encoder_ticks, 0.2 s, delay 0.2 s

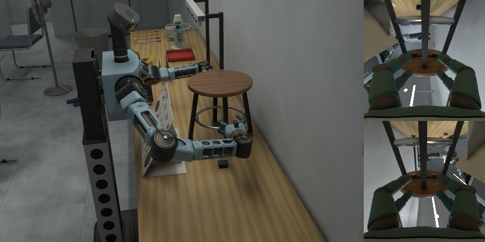R joints 33 61 -40 79 -22 80 -8, 478 -232 211, 3 100 -1, -100 3 0, 49, tips 19 -33 131, 19 32 131, -19 33 131, -19 -32 131. L joints 29 43 -18 71 -45 92 4, 495 217 212, -3 -100 0, 100 -3 0, 49, tips 18 33 131, 19 -32 131, -19 -32 130, -19 33 131. Torso joints 671. Base. Camera 78 -1751 1025, 11 88 -46, 99 -15 -5
2419,2746,1592,2948,1798,2959,1955,49,19,-33,131,19,32,131,-19,33,131,-19,-32,131,2381,2533,1848,2860,1541,3097,2089,49,18,33,131,19,-32,131,-19,-32,130,-19,33,131,671,0,0,2048

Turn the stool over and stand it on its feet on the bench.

2423,2741,1591,2943,1795,2960,1956,49,19,-33,131,19,33,131,-19,33,131,-19,-33,131,2381,2533,1848,2863,1541,3095,2091,49,18,33,131,19,-33,131,-19,-33,131,-19,33,131,671,0,0,2048
